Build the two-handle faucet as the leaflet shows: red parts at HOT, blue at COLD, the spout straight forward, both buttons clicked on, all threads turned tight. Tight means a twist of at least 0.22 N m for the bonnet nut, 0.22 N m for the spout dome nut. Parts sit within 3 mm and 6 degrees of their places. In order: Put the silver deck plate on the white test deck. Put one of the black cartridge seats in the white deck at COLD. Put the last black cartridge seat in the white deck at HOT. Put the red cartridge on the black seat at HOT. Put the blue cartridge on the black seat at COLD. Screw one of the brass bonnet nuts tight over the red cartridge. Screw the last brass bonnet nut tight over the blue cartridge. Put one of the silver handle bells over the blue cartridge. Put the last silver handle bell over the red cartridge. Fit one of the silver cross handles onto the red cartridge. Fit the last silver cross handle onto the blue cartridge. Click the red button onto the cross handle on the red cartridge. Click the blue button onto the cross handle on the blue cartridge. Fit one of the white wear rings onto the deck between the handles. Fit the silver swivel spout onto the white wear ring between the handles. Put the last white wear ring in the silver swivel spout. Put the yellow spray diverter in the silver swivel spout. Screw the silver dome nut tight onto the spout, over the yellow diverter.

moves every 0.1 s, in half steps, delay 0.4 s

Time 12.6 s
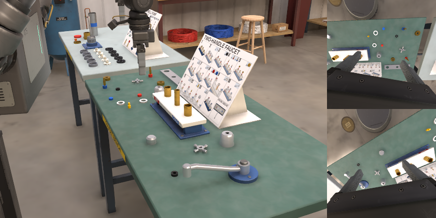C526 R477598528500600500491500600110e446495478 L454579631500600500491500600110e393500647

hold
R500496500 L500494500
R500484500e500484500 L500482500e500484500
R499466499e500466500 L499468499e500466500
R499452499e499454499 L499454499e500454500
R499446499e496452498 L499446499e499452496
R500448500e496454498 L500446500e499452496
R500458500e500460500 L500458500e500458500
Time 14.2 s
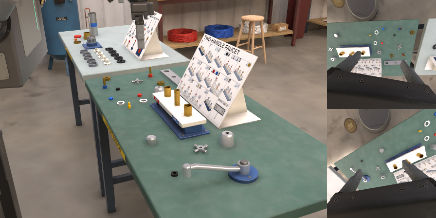C526 R477576528500600500491500600110e445475477 L454557631500600500491500600110e393480647

hold
hold
hold
L497498500
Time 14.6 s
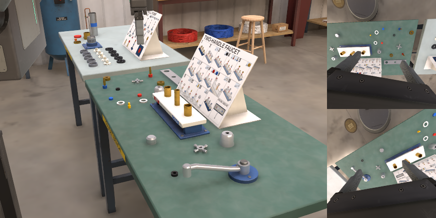C526 R477573528500600500491500600110e446470478 L454555631500600500491500600110e394475647

L498498504499500499500
L495498510497500497500
L492498518494498497500
L488498522493498495500e472510514
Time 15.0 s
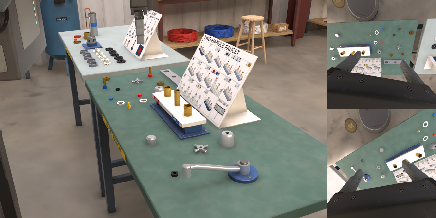C526 R477573528500600500491500600110e446470478 L454554631500600500491500600110e393475647

L486498526493500495500e467510517
L483500529492500494500e462518521
L482504530489500491500e456526526
L481508533486502491500e452532530
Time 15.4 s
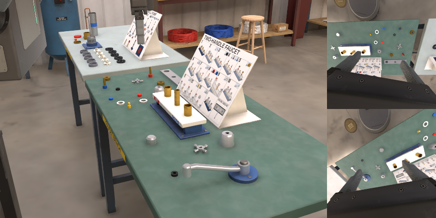C526 R477573528500600500491500600110e446470478 L453554633502600497490503599110e391477649

L480510534485502489500e453538532
L479516533484504488500e452548533
L480522529482506486500e452556533
L482528525481508488500e457562533
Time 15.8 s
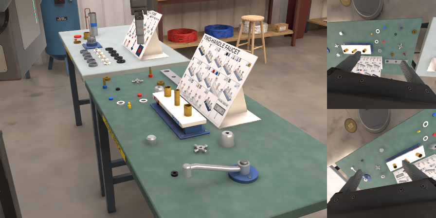C526 R477573528500600500491500600110e446470478 L450554639506599491491510599110e382481654

L488534519479510486500e459570535
L492542512480512483500e466578534
L500546503478516482500e474584531
L507548493477520480500e486588529
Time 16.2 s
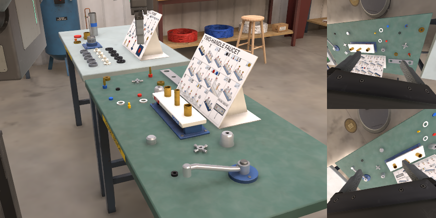C526 R477573528500600500491500600110e446470478 L445558646516596476496525597110e372491661

L515550484477522480500e500590527
L524550470478526479500e513590523
L535550458479530476500e526592520
L544546447480534475500e542588516
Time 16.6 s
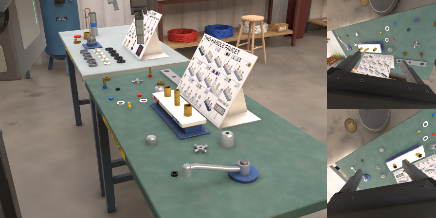C526 R477573528500600500491500600110e446470478 L444568648524588459511540591110e365508668

L550540436481538474500e558584510
Re499500501 L554532429486538472500e568574503
L559526419489542473500e582562498
L561514412492544470500e592546495
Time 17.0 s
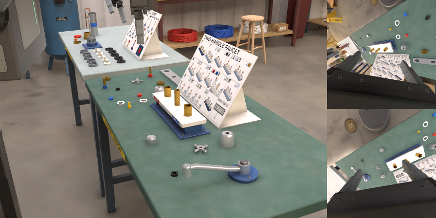C526 R477573528500600500491500600110e446470478 L450578642527575439536551578110e367527673

L560508408494546470500e594528485
L555504409497546470500e600516482
L554498411502548469500e603502474
L548500419509546471500e599486470
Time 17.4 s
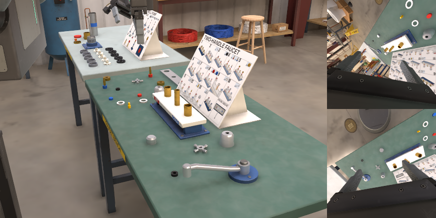C526 R477573528500600500491500600110e446470478 L461585626520563425567547557110e381543674

L542504430516546470500e595470468
L535510444520546468500e585460466
L532514458524546470500e580448463
L528516474528542472500e567444461
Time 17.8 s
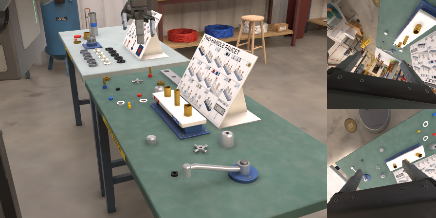C526 R477573528500600500491500600110e446470478 L473586606505559420591530528110e403547670

L526516490531542472500e555438466
L525514507532540473500e546434464
L523508520532536476500e537434464
L523502528532536479500e532432463
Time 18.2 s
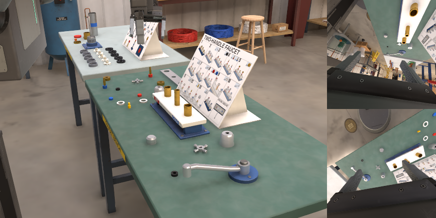C526 R477573528500600500491500600110e446470478 L481588596494571430600506497110e422539662

L522496534534532480500e525430462
L522490539533530483500e520434463
L519484545532528485500e514440465
L519480548529526487500e509442468
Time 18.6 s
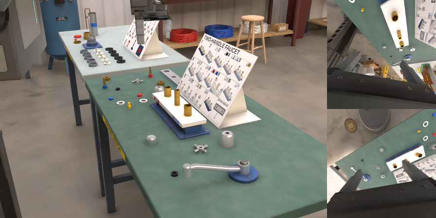C526 R477573528500600500491500600110e446470478 L486591598491586450594491468110e433525654

L516478548527522489500e504446469
L515474546526518490500e501450472
L511474542523516493500e500458476
L509476537520514495500e500464479
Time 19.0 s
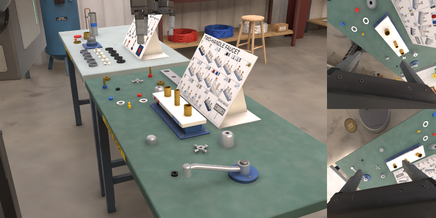C526 R477573528500600500491500600110e446470478 L491588606494596473583490446110e437512647

L507480529516510497500e498472483
L506482524513508496500e496476487
L503486519509506498500e498484491
L501492510e497490494
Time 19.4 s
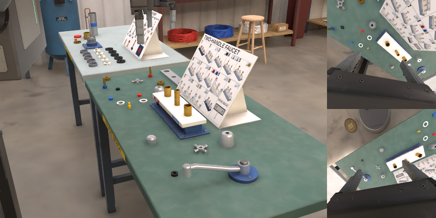C526 R477573528500600500491500600110e446470478 L494583616498600491575496434110e437501641

L500498503501500499500e500498497
hold
hold
hold
